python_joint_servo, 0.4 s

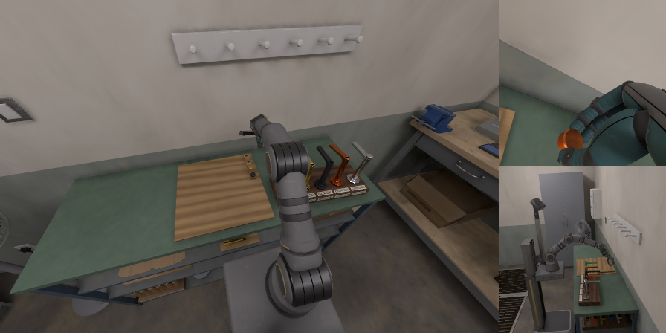R joints 5 42 -2 72 -24 34 41, 654 -89 131, 1 0 -100, 87 -50 0, 17, tips 13 23 105, 18 54 106, 3 52 105. Torso joints 577. Base. Camera 17 138 688, 65 -18 -73, -26 -97 0
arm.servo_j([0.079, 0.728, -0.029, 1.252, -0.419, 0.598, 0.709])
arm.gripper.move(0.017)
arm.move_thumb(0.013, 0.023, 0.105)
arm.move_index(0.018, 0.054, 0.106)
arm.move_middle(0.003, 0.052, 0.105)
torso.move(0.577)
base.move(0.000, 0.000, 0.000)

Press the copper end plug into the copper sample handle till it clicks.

arm.servo_j([0.108, 0.545, -0.152, 1.342, -0.408, 0.766, 0.844])
arm.gripper.move(0.003)
arm.move_thumb(0.015, 0.041, 0.100)
arm.move_index(0.017, 0.041, 0.102)
arm.move_middle(0.003, 0.046, 0.103)
